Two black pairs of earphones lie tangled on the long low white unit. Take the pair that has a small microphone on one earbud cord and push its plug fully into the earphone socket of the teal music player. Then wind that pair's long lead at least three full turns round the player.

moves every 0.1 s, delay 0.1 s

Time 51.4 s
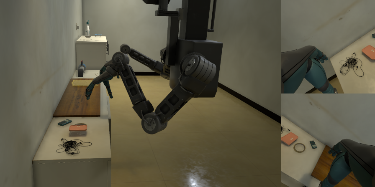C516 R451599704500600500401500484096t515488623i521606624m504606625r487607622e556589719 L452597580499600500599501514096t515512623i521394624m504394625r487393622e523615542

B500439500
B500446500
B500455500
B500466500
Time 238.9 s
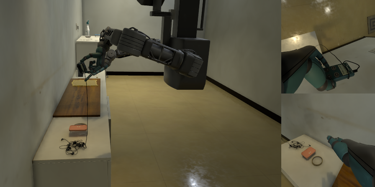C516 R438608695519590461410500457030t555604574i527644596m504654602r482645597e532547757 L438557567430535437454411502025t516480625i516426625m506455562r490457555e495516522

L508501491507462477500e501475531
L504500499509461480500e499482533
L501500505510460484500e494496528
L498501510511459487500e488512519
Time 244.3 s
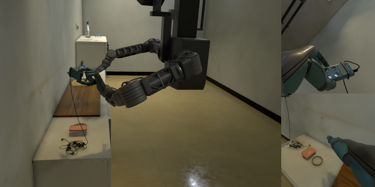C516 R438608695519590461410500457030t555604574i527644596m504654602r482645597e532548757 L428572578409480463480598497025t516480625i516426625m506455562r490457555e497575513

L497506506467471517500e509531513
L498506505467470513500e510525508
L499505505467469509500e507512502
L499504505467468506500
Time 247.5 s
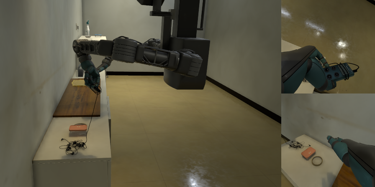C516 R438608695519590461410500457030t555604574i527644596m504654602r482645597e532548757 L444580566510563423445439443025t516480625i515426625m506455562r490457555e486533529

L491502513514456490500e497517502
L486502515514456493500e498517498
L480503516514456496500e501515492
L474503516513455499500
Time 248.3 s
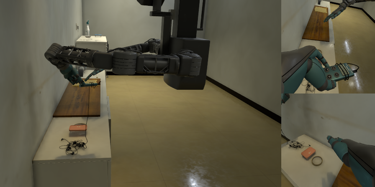C516 R438608695519590461410500457030t555604574i527644596m504654602r482645597e532548757 L429583578565576506542471414025t516480625i516426625m506455562r490457555e488543522

L495506493506453506500
L506508495507455508500
L513508498507458511500e551491446
L515506501507464513500
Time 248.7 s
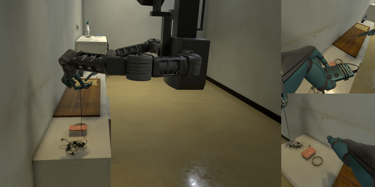C516 R438608695519590461410500457030t555604574i527644596m504654602r482645597e532548757 L426586577539578549588483457025t516480625i516426625m506455562r490457555e503544498

L512505501506471513500
L507503500505482509500
L503499501503492504500
hold
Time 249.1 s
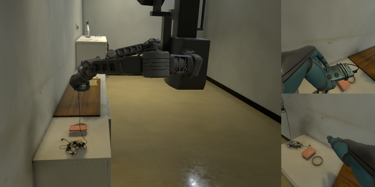C516 R438608695519590461410500457030t555604574i527644596m504654602r482645597e532548757 L429587578507577563599500489025t516480625i516426625m506455562r490457555e518538486

hold
hold
hold
L499500499500499501500
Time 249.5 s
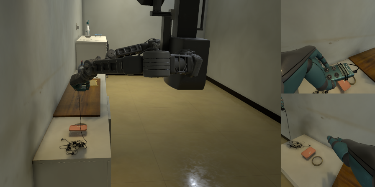C516 R438608695519590461410500457030t555604574i527644596m504654602r482645597e532548757 L429587578506577563600500490025t516480625i516426625m506455562r490457555e519538486

L497501496499495505500e503488500
L496502494498491509500
L497502493498490511500
L498503496499489512500e508519492
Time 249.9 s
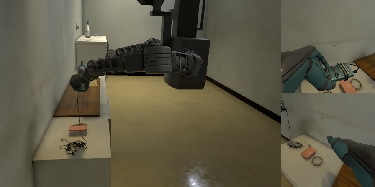C516 R438608695519590461410500457030t555604574i527644596m504654602r482645597e532548757 L428588576492578561599510500025t516480625i516426625m506455562r490457555e521535485

L498502500500489513500e507535491
L498502502501489514500
Re500498500 L498502501502489514500e505540496
L498503501501489514500
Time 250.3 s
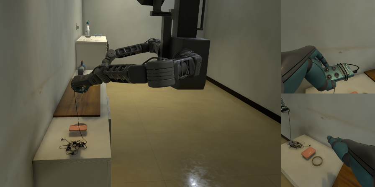C516 R438608695519590461410500457030t555604574i527644596m504654602r482645597e532547757 L426589576468574559595528515025t516480625i516426625m506455562r490457555e523550483

L499503501500487516500
L501503502497484521500
L502504503494481525500
L504504504491478529500
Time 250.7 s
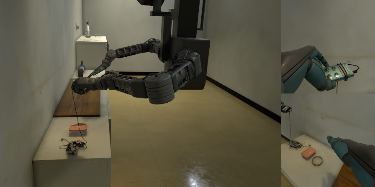C516 R438608695519590461410500457030t555604574i527644596m504654602r482645597e532547757 L425590576442566548581549531025t516480625i516426625m506455562r490457555e523560484

L506505504487475533500e476541530
L510506504482474535500e473540538
L513507505478474535500e473537543
L514508506475474533500e477535544
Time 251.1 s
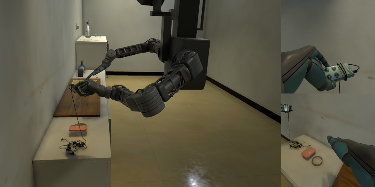C516 R438608695519590461410500457030t555604574i527644596m504654602r482645597e532547757 L427591576407536510537585537025t516480625i516426625m506455562r490457555e515577495

L512508507473474531500e488539543
L509507508471474528500e500543540
L505508508469473526500e508542537
L502508508467473523500e511536533
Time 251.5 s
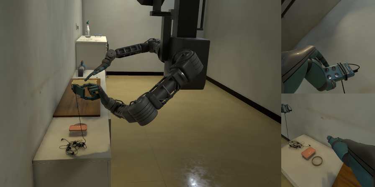C516 R438608695519590461410500457030t555604574i527644596m504654602r482645597e532547757 L432593577406490468489599504025t516480625i516426625m506455562r490457555e509593512

L500507508466472519500e508526528
L499506508465471516500e499512521
L499505508465470513500
L499504508466469508500
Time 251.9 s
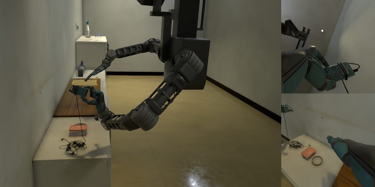C516 R438608695519590461410500457030t555604574i527644596m504654602r482645597e532548757 L433594580436443449476578442025t516480625i516426625m506455562r490457555e511604525

L498505507467467504500
L498506507468465501500
L498506508468464497500
L497506508469464493500
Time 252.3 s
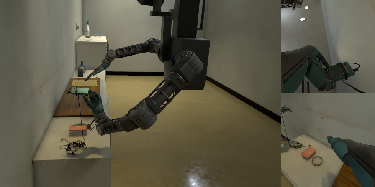C516 R438608695519590461410500457030t555604574i527644596m504654602r482645597e532547757 L433596584461419456514542410025t516480625i516426625m506455562r490457555e511603523

L497505507470464489500
L497505506471465486500e514501481
L498504506471466483500e516502482
L498504505472469479500e517503484
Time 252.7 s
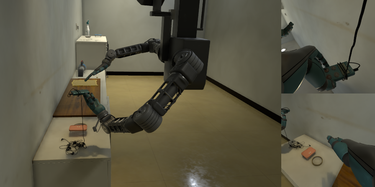C516 R438608695519590461410500457030t555604574i527644596m504654602r482645597e532548757 L432598587462412473562497422025t516480625i516426625m506455562r490457555e517604516

L497502504473473475500e516502486
L497502505474477473500e512502490
L496502505475481470500e507502496
L495501505476483468500e499501502
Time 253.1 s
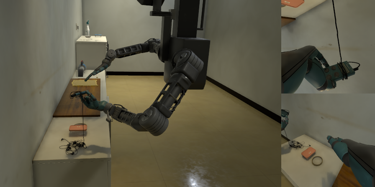C516 R438608695519590461410500457030t555604574i527644596m504654602r482645597e532547757 L429599590436424486572446457025t516480625i516426625m506455562r490457555e522605512

L496500504476485466500e490497505
L498501502477487464500e482493510
L501500497479487462500
L504500493480485460500
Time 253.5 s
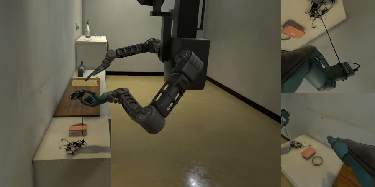C516 R438608695519590461410500457030t555604574i527644596m504654602r482645597e532547757 L428601590408461488540409491025t516480625i516426625m506455562r490457555e516603516

L507500489484481458500
L507499486489478459500
L506498488495480469500
L504498492499484479500e470470513
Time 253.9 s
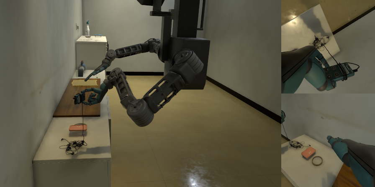C516 R438608695519590461410500457030t555604574i527644596m504654602r482645597e532547757 L430602585405507469490401510025t516480625i516426625m506455562r490457555e507601527

L504499493500486485500e459438492
L502497489499486487500e462429488
L500497487500486487500e474442496
L500498490502481484500e480450505
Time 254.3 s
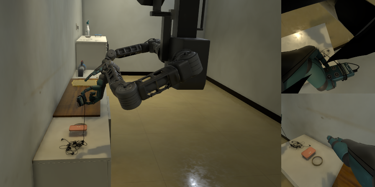C516 R438608695519590461410500457030t555604574i527644596m504654602r482645597e532547757 L432602581418528450465406505025t516480625i516426625m506455562r490457555e491576527

L501499492504473478500e481450515
L499497493506465475500e484455522
L495497494509460476500e488468526
L493499497511458479500e491478527
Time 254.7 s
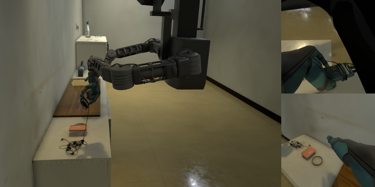C516 R438608695519590461410500457030t555604574i527644596m504654602r482645597e532547757 L434602577454551427443420480025t516480625i516426625m506455562r490457555e485561533

L493500499512458481500e493480526
L492501500513457484500e496482521
L490500500514456488500e497491514
L487500500515455491500e499503506
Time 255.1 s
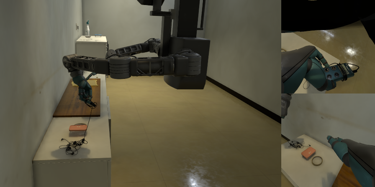C516 R438608695519590461410500457030t555604574i527644596m504654602r482645597e532547757 L433603577516569429453442433025t516480625i516426625m506455562r490457555e482552543

L485500500515455494500e501510496
L483502499514455497500e503511482
L482503498512455499500e506511467
L483503495511454501500
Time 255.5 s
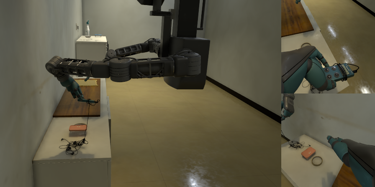C516 R438608695519590461410500457030t555604574i527644596m504654602r482645597e532547757 L427604579558578476511464407025t516480625i516426625m506455562r490457555e483556538

L485503491509453503500
L491504488507453504500
L500504488507454505500
L507504490507455506500
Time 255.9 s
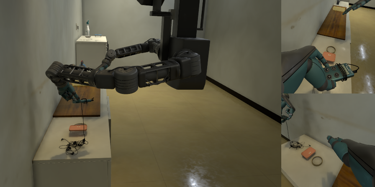C516 R438608695519590461410500457030t555604574i527644596m504654602r482645597e532547757 L422605576553581525569476432025t516480625i516426625m506455562r490457555e495563511

L514505492508457508500
L518505495508461511500e552499446
L517504497507467512500
L512502499507475511500
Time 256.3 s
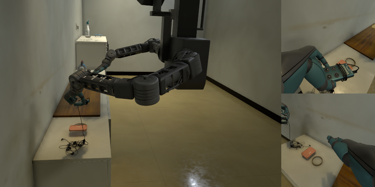C516 R438608695519590461410500457030t555604574i527644596m504654602r482645597e532547757 L427607575518582554597493478025t516480625i516426625m506455562r490457555e516564489

L506501501505486507500t503472492i503526493
hold
hold
hold
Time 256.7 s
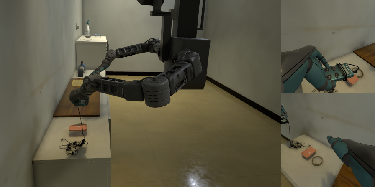C516 R438608695519590461410500457030t555604574i527644596m504654602r482645597e532547757 L428607575506581559600500490025t516480625i516426625m506455562r490457555e520564486

hold
hold
hold
Le499494499
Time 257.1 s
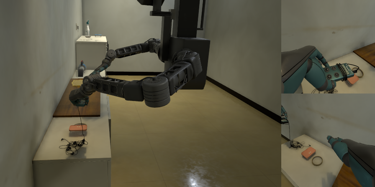C516 R438608695519590461410500457030t555604574i527644596m504654602r482645597e532547757 L428607575506581559599500490025t516480624i516425625m506455562r490457555e520564486

Le498490499
Le498488499
L500500500499497503500
L501501502497492508500e504497497
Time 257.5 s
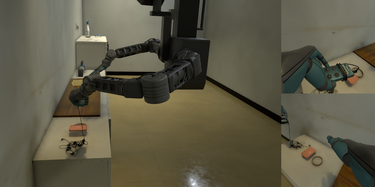C516 R438608695519590461410500457030t555604574i527644596m504654602r482645597e532547757 L428607575504581559600501491025t516480624i516425625m506455562r490457555e520560486

L503501505496488513500
L504501505498487515500e509511496
L503503503501487516500e512521497
L502504502503488517500
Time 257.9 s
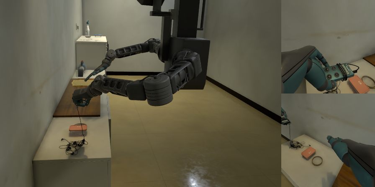C516 R438608695519590461410500457030t555604574i527644596m504654602r482645597e532548757 L428608577478581554597521508025t516480624i516425626m506455562r490457555e523564485

L503504503503488518500
L504504503500486520500
L506504504497484522500
L507504504496483524500e506540517
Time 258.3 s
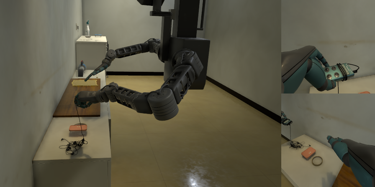C516 R438608695519590461410500457030t555604574i527644596m504654602r482645597e532547757 L429610577447571547585546526025t516480624i516425626m506455562r490457555e529580487

L510504504492481528500e503540522
L513502504487479531500e499542529
L516502505483477533500e496542535
L517502506480477533500e493538539
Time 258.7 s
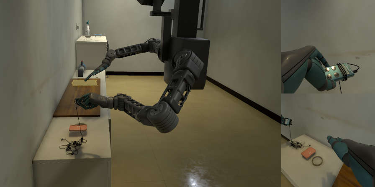C516 R438608695519590461410500457030t555604574i527644596m504654602r482645597e532548757 L433610578413546516549580535025t516480624i516425626m506455562r490457555e529597498

L517502507477477532500e490531540
L515503507475477531500e488524540
L512502508472477529500e486518539
L508502509470477526500e484512536
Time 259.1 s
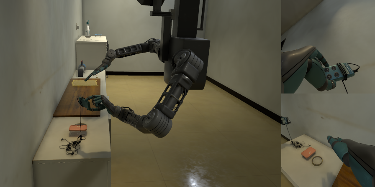C516 R438608695519590461410500457030t555604574i527644596m504654602r482645597e532547757 L439610579403503475500600510025t516480624i516425626m506455562r490457555e524608514

L503503508469476523500
L500503507468476520500
L499502507467475517500
L499502507467473513500
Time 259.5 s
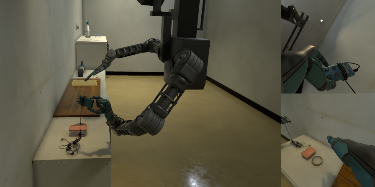C516 R438608695519590461410500457030t555604574i527644596m504654602r482645597e532547757 L440609582419464454478592466025t516480625i516425626m506455562r490457555e519610524

L499502507467471509500
L499501507468470506500
L498502507468469503500
L496503507469468500500
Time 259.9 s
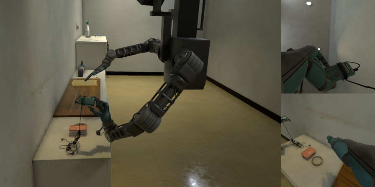C516 R438608695519590461410500457030t555604574i527644596m504654602r482645597e532547757 L441609585449429452498558418025t517480625i516425626m506455562r490457555e515609528

L494505507470467496500
L492507507471466493500e504499490
L491509508471467489500
L490509507472468485500
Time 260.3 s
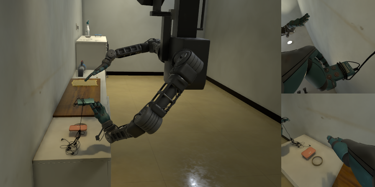C516 R438608695519590461410500457030t555604574i527644596m504654602r482645597e532547757 L439611588462416462538523411025t517480625i516425626m506455562r490457555e516609526

L490509506472470481500
L490509505472472478500
L490508505472475475500
L491508505473478471500e516506493
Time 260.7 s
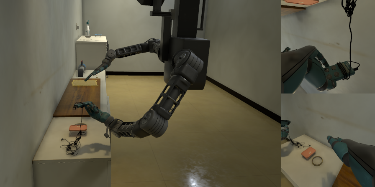C516 R438608695519590461410500457030t555604574i527644596m504654602r482645597e532547757 L433615591447418478573468439025t517480624i516425626m506455562r490457555e524612520

L492507506474482468500e512505496
L493506506475486466500e506503500
L495506504477488465500e497501504
L497505501477489463500e488497509
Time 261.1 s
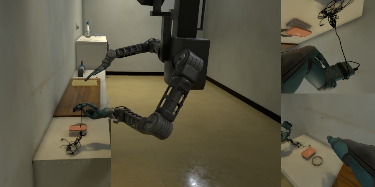C516 R438608695519590461410500457030t555604574i527644596m504654602r482645597e532547757 L430619594420441487560426470025t517480624i516425626m506455562r490457555e528613519

L498505497479489461500e481496515
L499504493483487460500
L499503488488483460500
L500501484493480460500
